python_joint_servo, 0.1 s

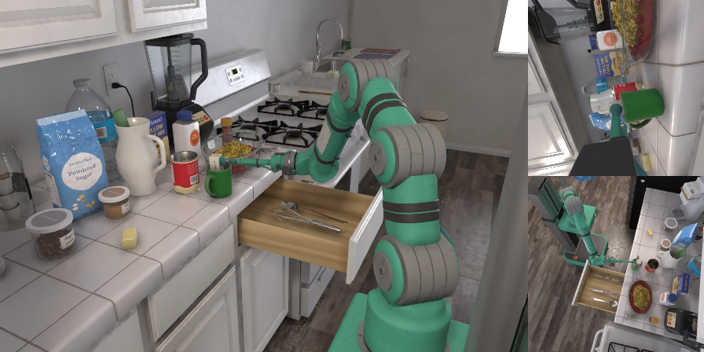R joints 51 22 33 89 86 84 -81, 682 -343 1043, 98 20 -6, -6 -2 -100, 0. Torso joints 528. Camera 1 684 1553, 42 -81 -42, -89 -45 -2
arm.servo_j([0.894, 0.384, 0.568, 1.550, 1.494, 1.474, -1.406])
arm.gripper.move(0.000)
torso.move(0.528)

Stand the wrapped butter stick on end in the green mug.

arm.servo_j([0.894, 0.390, 0.570, 1.546, 1.495, 1.475, -1.410])
